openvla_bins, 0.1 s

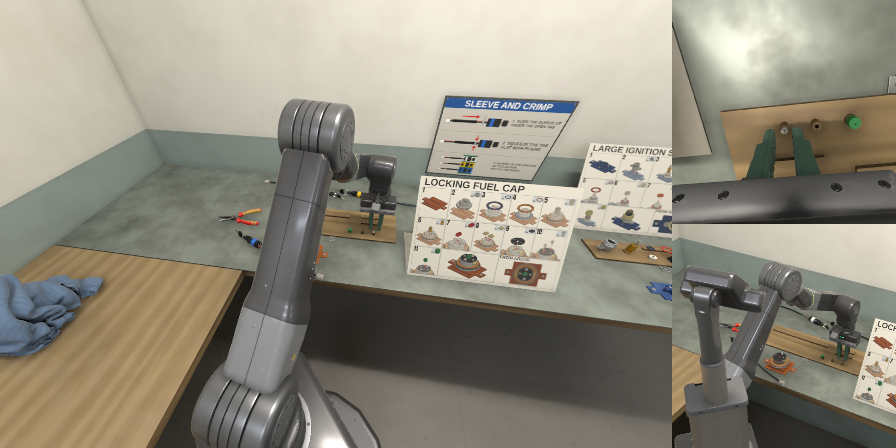R 135 7 881, 0 75 66, -98 -12 13, 18. Camera 643, 0 -74 -67

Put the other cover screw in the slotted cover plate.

128 129 129 128 128 128 41
